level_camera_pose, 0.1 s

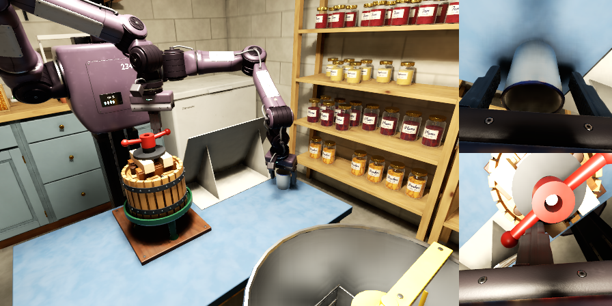R -224 267 748, -2 100 0, -100 -2 2, 0. L 188 547 939, 17 95 25, -82 0 57, 81. Base. Camera 584, -2 41 91, 100 5 0
R444567437498600500400498502000 L547637485517595525418500557081 B500500500

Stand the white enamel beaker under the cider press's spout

R446567436500600500400500502000
